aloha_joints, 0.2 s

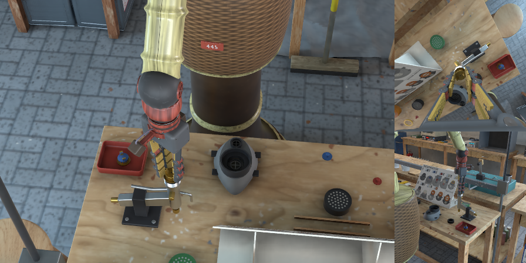R joints 1 28 37 80 1 35 -153, 633 -7 201, 0 1 -100, -47 -88 -1, 26. Torso joints 430. Camera 1411 261 1405, -59 -15 -79, -21 98 -4
[0.017, 0.489, 0.639, 1.404, 0.013, 0.606, -2.677, 0.19, 0.430]

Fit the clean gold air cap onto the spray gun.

[0.017, 0.495, 0.642, 1.401, 0.014, 0.598, -2.676, 0.13, 0.430]
